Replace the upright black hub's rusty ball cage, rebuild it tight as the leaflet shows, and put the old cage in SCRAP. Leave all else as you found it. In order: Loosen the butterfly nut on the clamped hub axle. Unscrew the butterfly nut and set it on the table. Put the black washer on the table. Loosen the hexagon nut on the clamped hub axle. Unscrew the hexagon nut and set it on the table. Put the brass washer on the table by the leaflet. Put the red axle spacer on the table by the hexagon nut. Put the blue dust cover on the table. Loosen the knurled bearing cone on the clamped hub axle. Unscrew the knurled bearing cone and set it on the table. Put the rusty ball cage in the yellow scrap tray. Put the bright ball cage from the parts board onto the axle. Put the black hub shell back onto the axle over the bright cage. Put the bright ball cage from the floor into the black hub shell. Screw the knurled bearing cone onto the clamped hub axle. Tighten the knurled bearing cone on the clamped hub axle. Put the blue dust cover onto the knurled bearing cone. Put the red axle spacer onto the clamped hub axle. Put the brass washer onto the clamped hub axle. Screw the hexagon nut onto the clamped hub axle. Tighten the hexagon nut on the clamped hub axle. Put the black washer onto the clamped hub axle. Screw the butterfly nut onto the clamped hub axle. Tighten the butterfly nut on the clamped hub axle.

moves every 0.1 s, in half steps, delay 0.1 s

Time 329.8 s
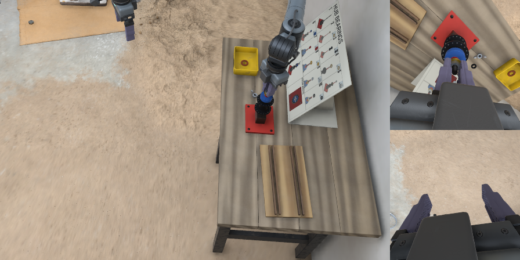C557 R450767522500600500542500409094e479702595 L578790474500600500461500592016e604729559

L500500500500606500500
L500500500500604500500
L500500500500604500500
L500500500500606500500
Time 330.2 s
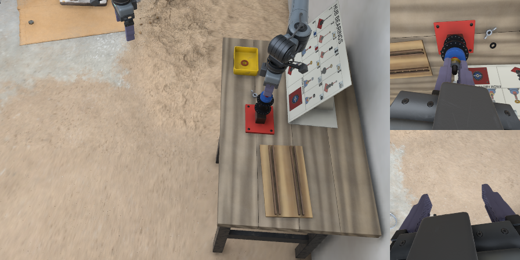C557 R450767522500600500542500409094e479702595 L578790474500600500547500588016e603729556

L500500500500606500500
L500500500500606500500
L500500500500606500500
L500500500500606500500
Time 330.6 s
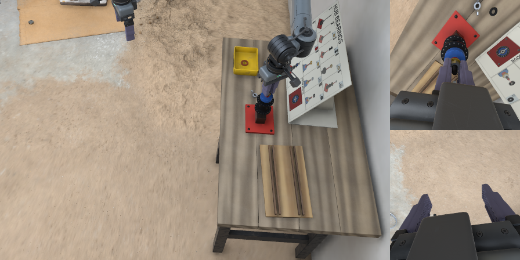C557 R450767522500600500542500409094e479702595 L578790474500600500593500538017e602729553

L500500500500608500500e499498484
L500500500500600500500e501500499
L500500500499564501500
hold
